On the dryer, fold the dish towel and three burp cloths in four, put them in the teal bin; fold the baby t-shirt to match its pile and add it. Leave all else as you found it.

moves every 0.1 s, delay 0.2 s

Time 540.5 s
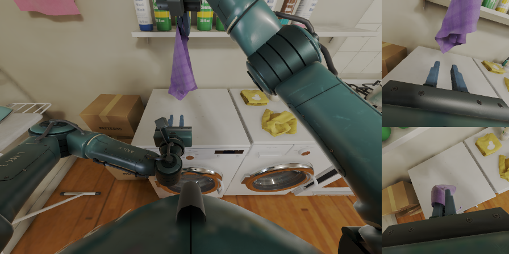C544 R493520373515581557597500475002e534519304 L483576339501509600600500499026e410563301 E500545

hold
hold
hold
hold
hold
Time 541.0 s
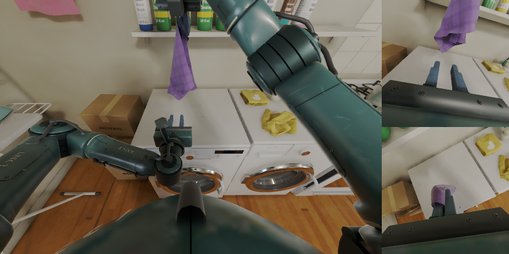C544 R493520373515581557597500475002e534519304 L483576339501509600600500499026e410563301 E500545

hold
hold
hold
hold
hold
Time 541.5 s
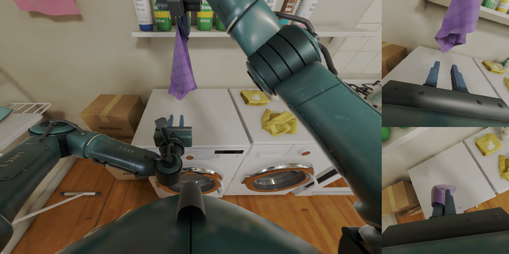C544 R493520373515581557597500475002e534519304 L483576339501509600600500499026e410563301 E500545

hold
hold
hold
hold
hold
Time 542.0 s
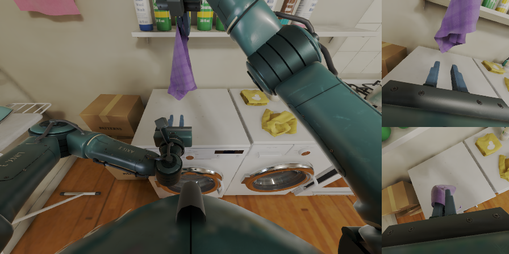C544 R493520373515581557597500475002e534519304 L483576339501509600600500499026e410563301 E500545

hold
hold
hold
hold
hold
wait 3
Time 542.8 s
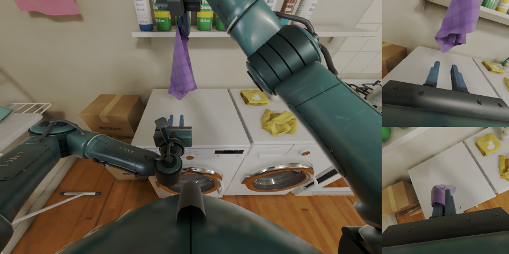C544 R493520373515581557597500475002e534519304 L483576339501509600600500499026e410563301 E500545

hold
hold
hold
hold
hold
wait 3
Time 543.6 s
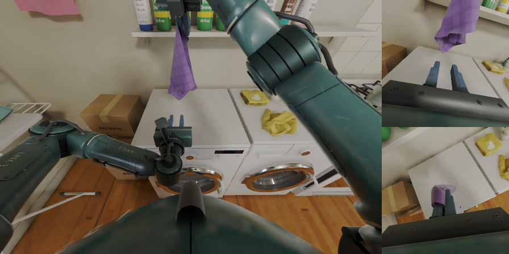C544 R493520373515581557597500475002e534519304 L483576339501509600600500499026e410563301 E500545

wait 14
R501501500500503500500
R502502499500505501500e501498500
R502504499500506502500
R504505498499507502500e503498500
R505506498499508502500e501498501
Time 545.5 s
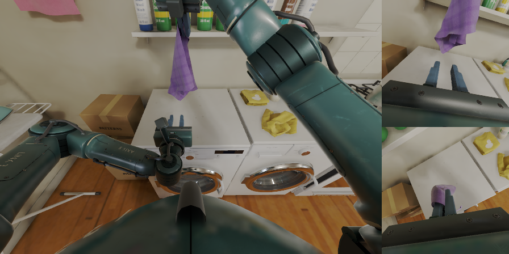C544 R494520372517581556595501470002e534519304 L483577339501509600600500499026e410563301 E500545

R505506498499509502500e502499500
R505507498499510503500e501497501
R505507498499511503500e501497500
R505507498498512503500e500497498
R505508497498512503500e500497499
